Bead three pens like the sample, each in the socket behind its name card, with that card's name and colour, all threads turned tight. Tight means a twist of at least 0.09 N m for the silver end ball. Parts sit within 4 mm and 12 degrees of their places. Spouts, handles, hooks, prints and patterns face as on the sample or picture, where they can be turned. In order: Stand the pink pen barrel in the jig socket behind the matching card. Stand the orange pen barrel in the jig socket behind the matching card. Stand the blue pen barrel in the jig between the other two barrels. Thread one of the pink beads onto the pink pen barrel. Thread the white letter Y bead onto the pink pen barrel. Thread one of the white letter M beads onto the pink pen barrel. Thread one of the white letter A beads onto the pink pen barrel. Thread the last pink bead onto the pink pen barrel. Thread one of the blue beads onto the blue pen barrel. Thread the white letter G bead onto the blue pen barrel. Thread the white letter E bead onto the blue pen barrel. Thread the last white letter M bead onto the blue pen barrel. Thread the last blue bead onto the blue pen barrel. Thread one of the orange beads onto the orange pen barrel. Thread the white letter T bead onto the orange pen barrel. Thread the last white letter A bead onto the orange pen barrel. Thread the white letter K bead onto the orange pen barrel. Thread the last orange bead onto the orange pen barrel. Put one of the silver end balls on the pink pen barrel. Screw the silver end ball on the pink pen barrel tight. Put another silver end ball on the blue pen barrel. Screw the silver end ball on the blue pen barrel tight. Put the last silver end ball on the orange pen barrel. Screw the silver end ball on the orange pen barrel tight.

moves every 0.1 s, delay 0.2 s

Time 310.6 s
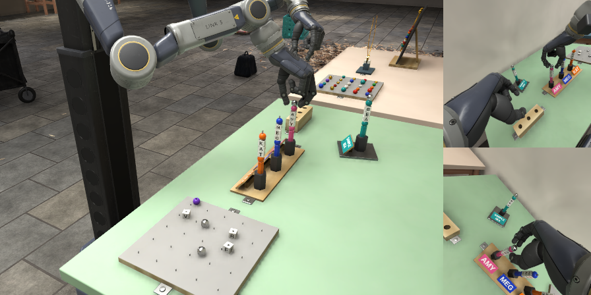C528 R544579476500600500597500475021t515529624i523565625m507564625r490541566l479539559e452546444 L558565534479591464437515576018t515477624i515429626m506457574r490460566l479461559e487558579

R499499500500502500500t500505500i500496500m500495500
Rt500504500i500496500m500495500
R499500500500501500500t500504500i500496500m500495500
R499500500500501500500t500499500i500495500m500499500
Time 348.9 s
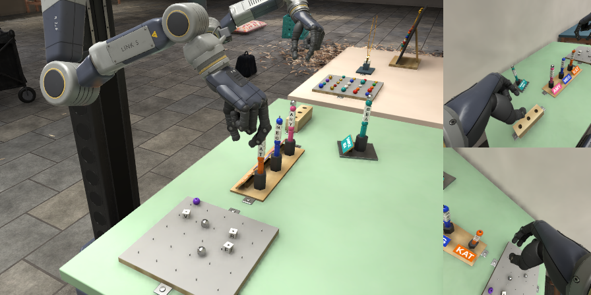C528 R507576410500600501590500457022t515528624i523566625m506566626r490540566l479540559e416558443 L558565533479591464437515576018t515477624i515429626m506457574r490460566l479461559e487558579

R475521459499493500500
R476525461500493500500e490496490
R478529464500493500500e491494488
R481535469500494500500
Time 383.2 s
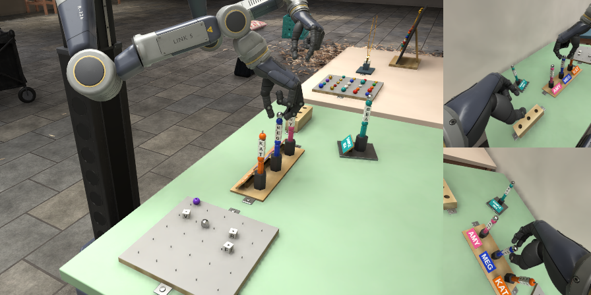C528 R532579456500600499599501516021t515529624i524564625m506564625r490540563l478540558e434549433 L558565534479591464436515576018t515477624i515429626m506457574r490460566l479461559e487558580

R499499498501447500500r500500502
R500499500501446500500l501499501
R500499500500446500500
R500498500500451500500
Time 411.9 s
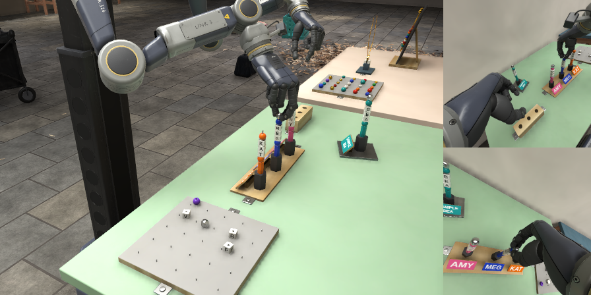C528 R533579456500600500565500424006t514536624i524553625m507561626r490541559l479540553e447548440 L559565534479591464437515576018t515477624i515429626m506457574r490460566l479461559e487558579

Rt503506498m499493497
R498500499500499500500t501503499i500499500m500497499
R498500499500497500500t500499500i501500500m500501500r500499500
R498500499500490500500t500498500i501502500m500502500e494499493
R498500499500481500500t500497500i500504500m500503500
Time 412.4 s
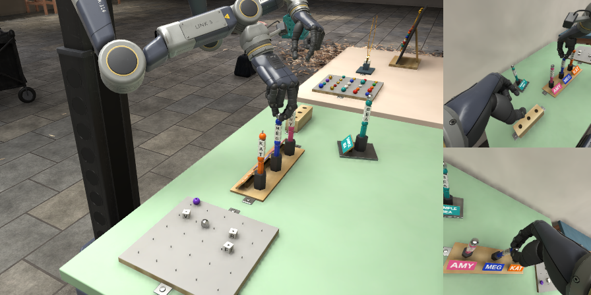C528 R533579456500600500565500424006t514536624i523553625m507561626r490542558l479541553e447548441 L558565534479591464437515576018t515477624i515429626m506457574r490460566l479461559e487558579

R498499499500476500500t500496500i500505500m500504500
R498499499500475500500t501495500i500511500r500500502l500499502
R499499499500483500500i500511500m500501499r500500504
Rl501498503
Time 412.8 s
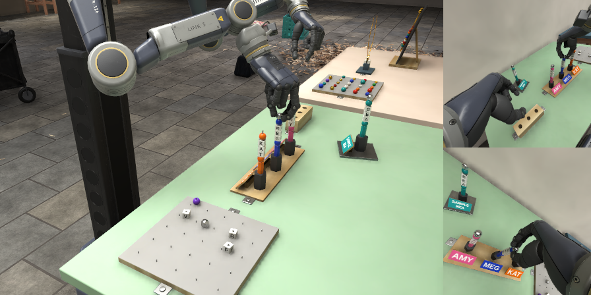C528 R532579456500600500581500442012t513532624i524556625m507564626r490541558l479541553e442548437 L558565534479591464437515576018t515477624i515429626m506457574r490460566l479461559e487558579

Ri500502501r500500503l501498503
Ri500499501
Rr500500502l500500502
Rr500500502
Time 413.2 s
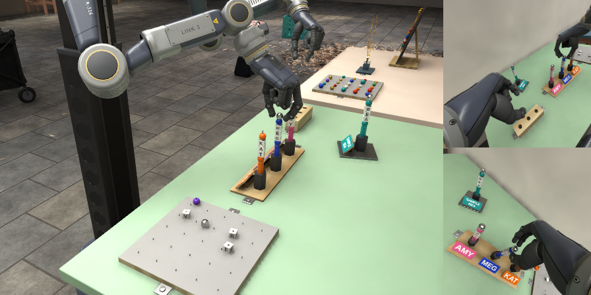C528 R532579455500600500589500454021t514529624i524566625m507565625r490541563l479538557e439548436 L558565533479591464437515576018t515477624i515429626m506457574r490460566l479461559e487558579

Rt501502500i500497500m500498500r500499503l500501502
R498500499t501504500i500494500m500495500r500499502
Ri500494500
R498500499500501500500t500503500i500494499m500495500
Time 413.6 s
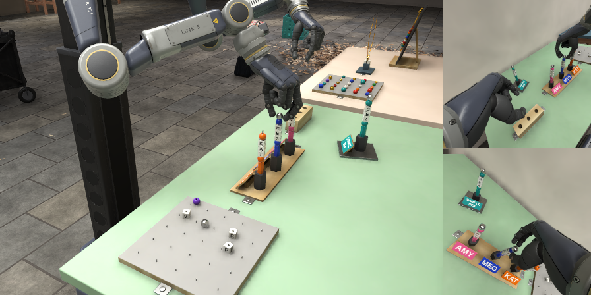C528 R532579455500600500589500454019t515530624i524563626m507564625r490540566l479539559e439549436 L558565534479591464437515576018t515477624i515429626m506457574r490460566l479461559e487558579

Rt500503500i500494499m500495500
R499500500500502500500t500503500i500495500m500495500
Rt500499500i500501500m500497500
R499499500500501500500t500507498i499498499m499498499r500500499
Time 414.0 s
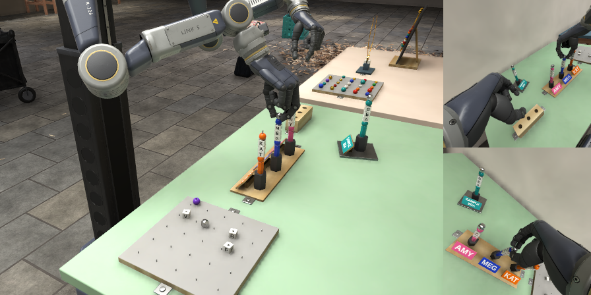C528 R532579455500600500588500453009t515533624i524557625m507558625r490540566l479539559e439549436 L558565534479591464437515576018t515477624i515429626m506457574r490460566l479461559e487558579

R499500500500501500500t501516494i498494497m499494496r500500497l500500498
R499500500500502499500t502518494i498492497m499493496l501500497
Rt502514495i498493497r500500497
R498499500500501500500t501514496r500500497l501501497
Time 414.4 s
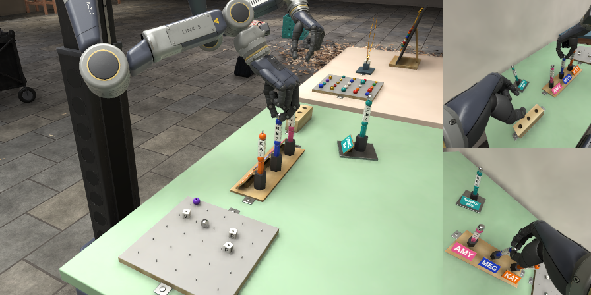C528 R532579455500600500587500451006t515535623i524556625m506557625r490540564l479539558e440549436 L558565534479591464437515576018t515477624i515429626m506457574r490460566l479461559e487558579

R498499500500502500500m500492497r500500497
R499499499500507500500t501515495r500500497l500500498
R499499499500514500500i499493498r500500497l500500498
R499499500500518500500e514497505
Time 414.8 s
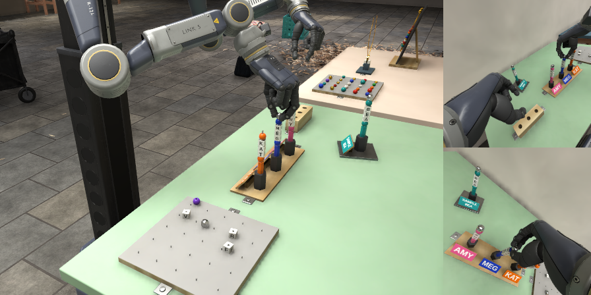C528 R532579455500600500585500448006t515535624i523556625m506557625r490540561l479540555e440549436 L558565534479591464437515576018t515477624i515429626m506457574r490460566l479461559e487558579

R499499500500519500500m499491496r500501498l500501498
R499499500500518500500
R499499500500518500500t502514496m499492496r499501498
R499499500500519500500t503514496i499494498r499501499l500501499
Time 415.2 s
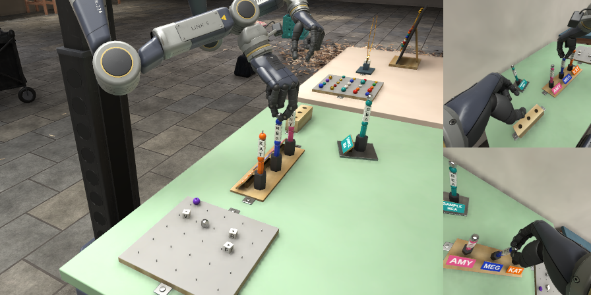C528 R532579455500600500569500428006t514535624i524555625m506557625r491540558l479540552e445548439 L558565534479591464436515576018t515477624i515429626m506457574r490460566l479461559e487558579

R499499500500519500500
R499499500500518500500t506514495i499496498r500502499
R498499500500518500500
R498500499500519500500
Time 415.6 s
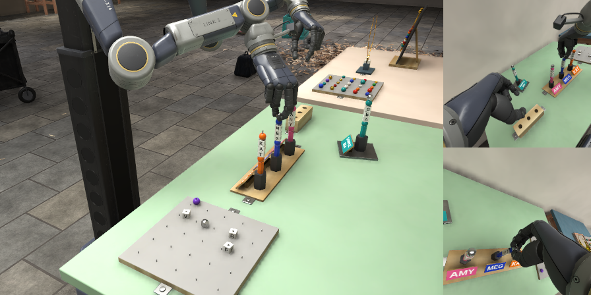C528 R533579455500600500546500411005t512536624i524554625m506557625r490541557l478541551e451546443 L558565534479591464437515576018t515477624i515429626m506457574r490460566l479461559e487558579

R499499499500519500500t507515495i498495498m500490495e516491508
R499499499500518500500t508518493i498494497m499489494
R499499499500518500500t509520492i498493497m499487493
R498499499500519500500
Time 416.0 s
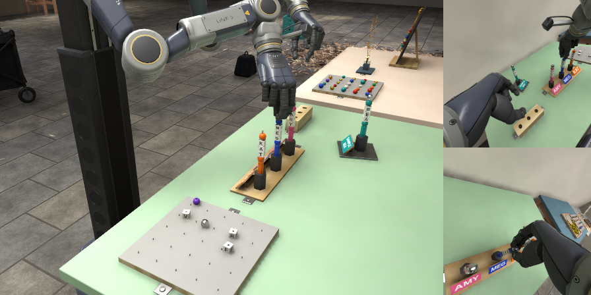C528 R533579456500600500520500402004t511536623i523553624m507558625r490543556l478541551e457544447 L558565534479591464437515576018t515477624i515429626m506457574r490460566l479461559e487558579

R498499499500519500500t511520492i499494498
R498499499500513500500
hold
hold
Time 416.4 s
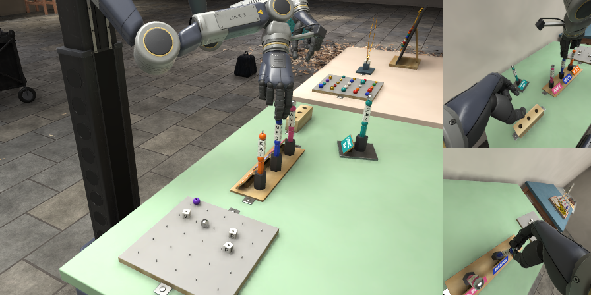C528 R533579456500600500494500400004t510536623i523552624m506557625r490543556l478541551e463541452 L559565534479591464436515576018t515477624i515429626m506457574r490460566l479461559e487558579

Rt511517494i498496498m499489495
Rt505507498i499498499m500495498
Rt500499500i500501500m500501500
Rt500498500i500502500m500502500
Rt501498500i501504500m500503500
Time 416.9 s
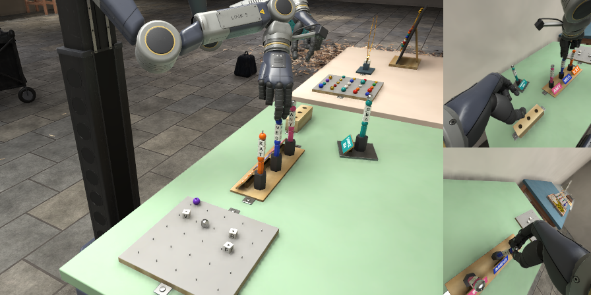C528 R533579456500600500492500400004t509536623i523552624m506558625r490543556l478541551e464540453 L558565534479591464437515576018t515477624i515429626m506457574r490460566l479461559e487558579

R498499500t502497500i501505501m500503500
Rt504495500i501510501m500505499r500500503l500499501
Rt504497501m500503500r500499504l500498505
Rt504498501i499506501r500498507
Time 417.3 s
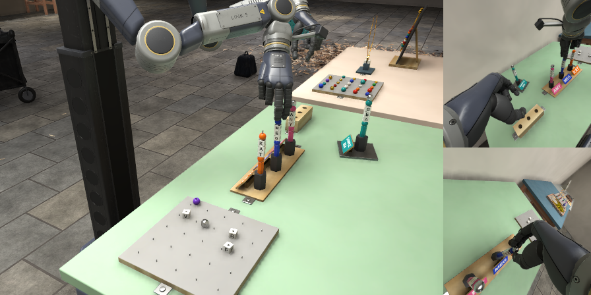C528 R533579455500600500492500400011t509532623i524555624m507561625r490543556l478541551e464540453 L558565534479591464437515576018t515477624i515429626m506457574r490460566l479461559e487558579

Rl500499503
Rr500501503l501500502
Rt501500500r500500502
Rr500500502l500500502
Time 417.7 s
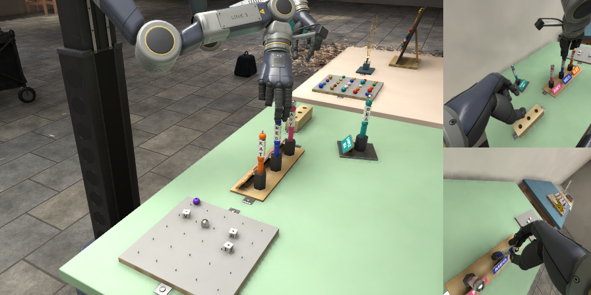C528 R533579456500600500492500400020t514529624i524564625m507565625r490541563l478539556e464540453 L558565534479591464437515576018t515477624i515429626m506457574r490460566l479461559e487558579

Rl500500502
Rr500499501
R499499500500499500500l500500501
R499499499500491500500
R498500499500480500500
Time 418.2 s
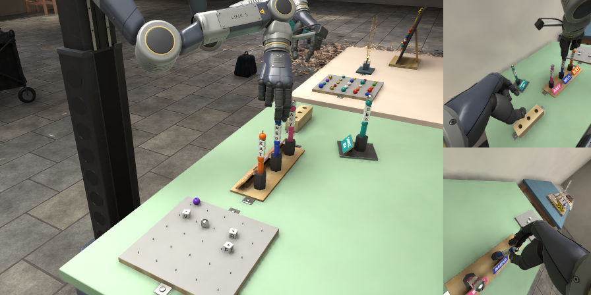C528 R533579456500600500492500400020t515529624i523564625m507565625r490540566l478539559e464540453 L558565534479591464437515576018t515477624i515429626m506457574r490460566l479461559e487558579

R498500499500469500500e479511480
R498500500500461500500
R497499500500457500500
R497499500500455500500e465511478
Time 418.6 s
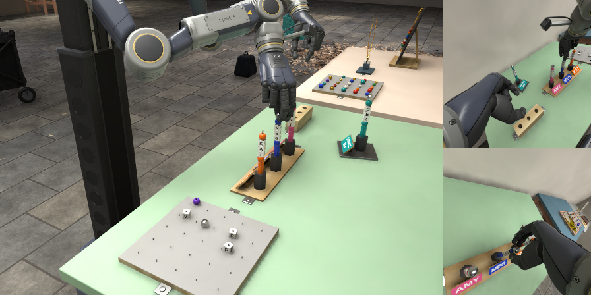C528 R533579455500600500535500406020t515529624i523564625m507564625r490540566l478539559e455545445 L558565534479591464436515576018t515477624i515429626m506457574r490460566l479461559e487558579

R498499500500455500500
R498500500500456500500
R498499500500462499500e476501483
R499499500501470499500
